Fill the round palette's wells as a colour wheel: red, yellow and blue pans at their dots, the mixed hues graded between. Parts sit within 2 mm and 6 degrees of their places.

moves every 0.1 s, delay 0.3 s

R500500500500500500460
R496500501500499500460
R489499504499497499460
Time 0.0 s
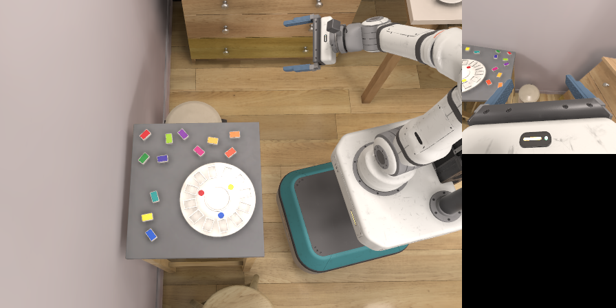C571 R535751412412545516501469595110e611664336

R479499507498494499460
R469500510496492498460
R458502510495490497460
R448504510495488496460
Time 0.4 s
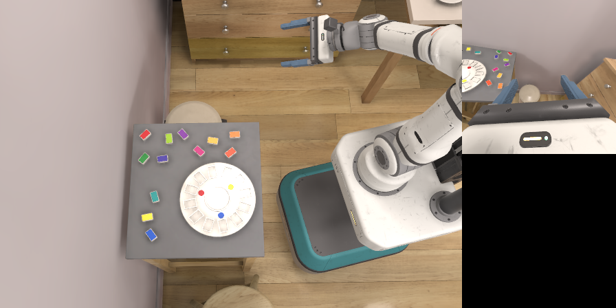C571 R531751413412546512497470595081e610664340

R443508507496487496500
R441511504496487496500
R442513500496488496500
R443515497496488496500
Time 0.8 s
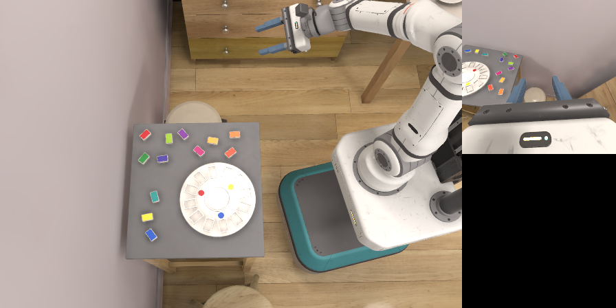C571 R512752417414551495481477595045e600665357

R444518493497489495500
R444520490497489495500
R446521486498490495500
R447523483498490495500
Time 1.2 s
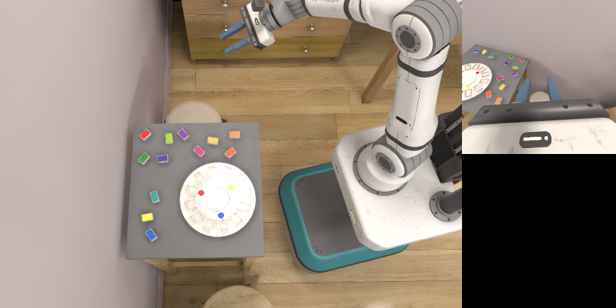C571 R489758416420556478464484592032e584671371

R449524480498491495500
R451526477498491496500
R453527475499492496500
R455528472500492495500
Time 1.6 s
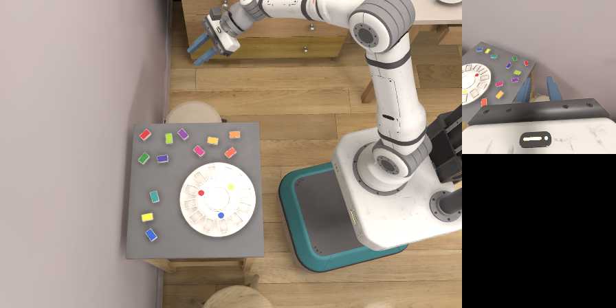C571 R468767410428561466450490586032e567680379

R457529470500492495500
R459530468500492495500
R461531467500492496500
R463531465500493496500
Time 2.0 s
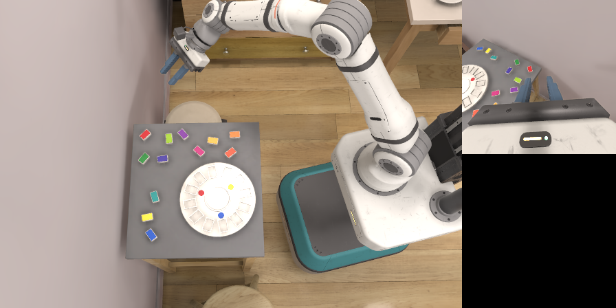C571 R449779399437565457440494580032e551691381

R469529467500494496500
R476524471501495497500
R484517479501496498500
R489511486
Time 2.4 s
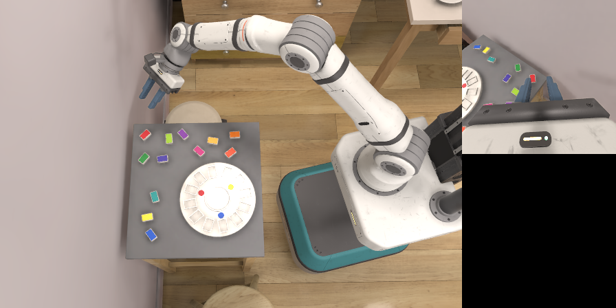C571 R434791386446569451432499573032e537704378

R494506492500499499500
R497503496
hold
R500500500
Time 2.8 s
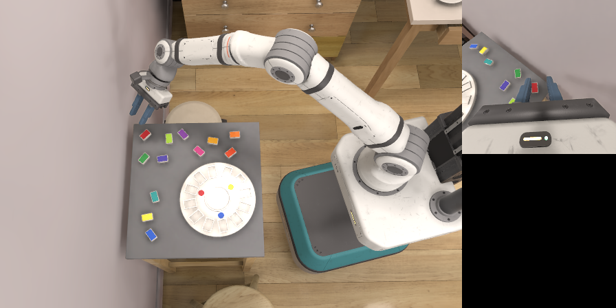C571 R429796379450570450429500571032e532709376

hold
hold
hold
R502510497
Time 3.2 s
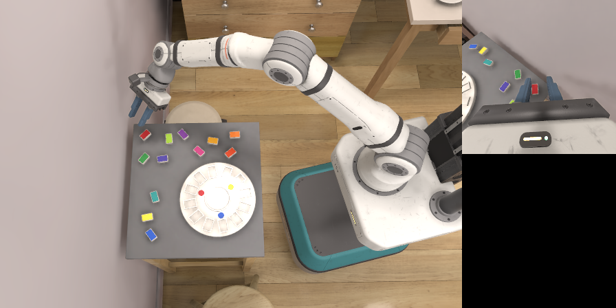C571 R429797379450571450429500571032e532709376

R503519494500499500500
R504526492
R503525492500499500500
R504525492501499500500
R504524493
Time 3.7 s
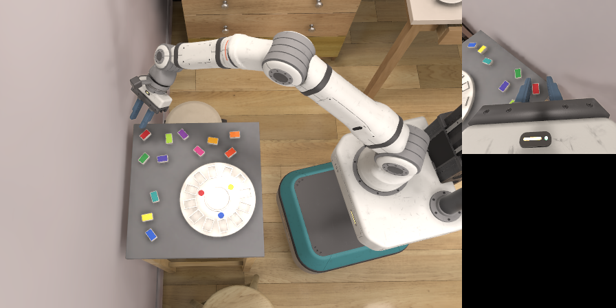C571 R429802377450571449429500570032e530711376

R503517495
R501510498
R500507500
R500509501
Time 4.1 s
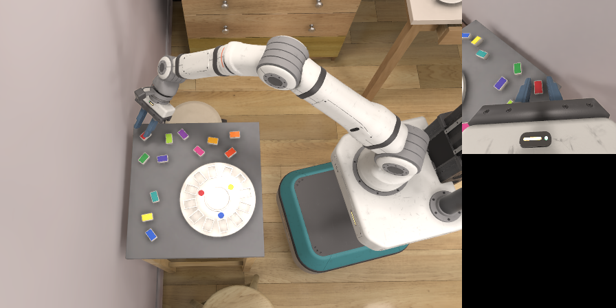C571 R431811374451571449428499569032e528715375

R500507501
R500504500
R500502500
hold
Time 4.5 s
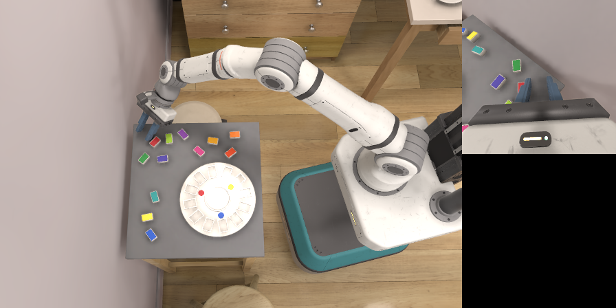C571 R431815374451571449428499569032e527717376

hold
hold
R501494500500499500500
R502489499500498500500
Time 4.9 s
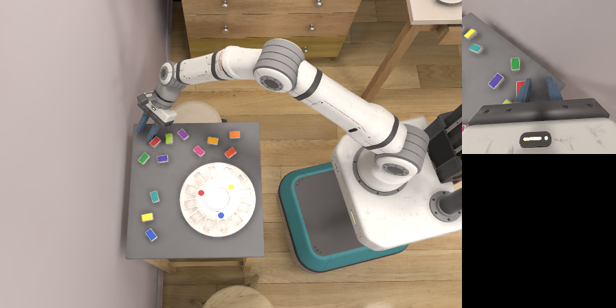C571 R431816374451571450428499569032e527717376

R508485494500498500500
R516485488500498500500
R520488484500498500500
R518493486
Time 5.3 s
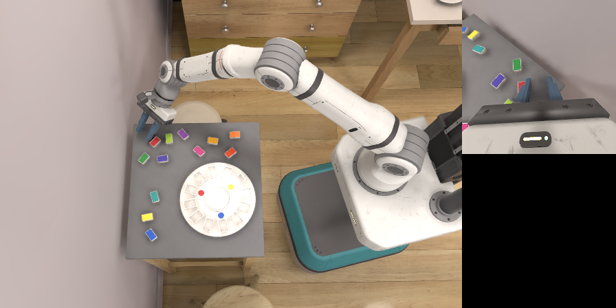C571 R432813374452571449427499568032e528715375

R511500492501499499500
R504504497
R501504499500499500500
R500503500
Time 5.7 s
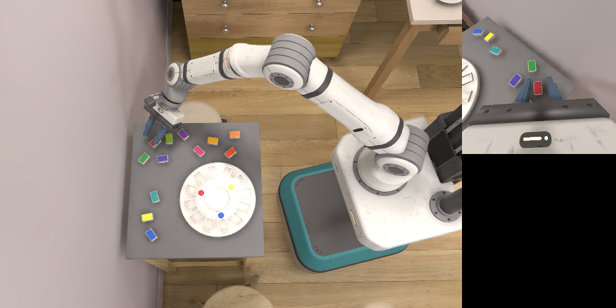C571 R438810368453571448425499567032e531708373

hold
hold
hold
R500504500
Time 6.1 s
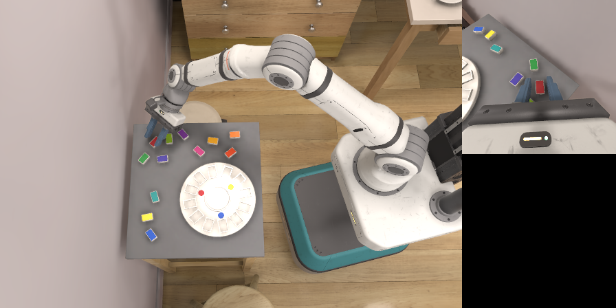C571 R438811368453571448425499566032e531708373

R500509500
R500511500
R500510500
R501507500
R500505500
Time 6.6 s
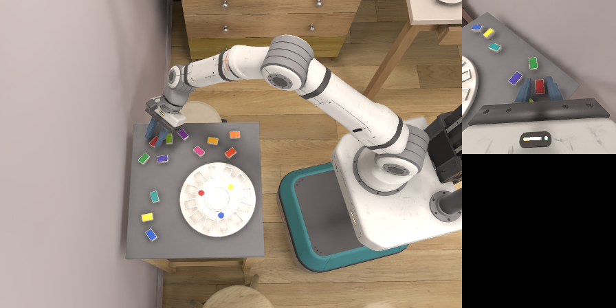C571 R438814368453571448425499566032e530710373

R500502500
hold
hold
R500500500500500500483
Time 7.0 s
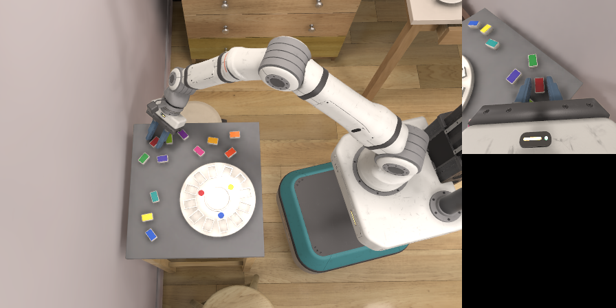C571 R438816368453571448425499566032e529712374

hold
hold
hold
hold
hold
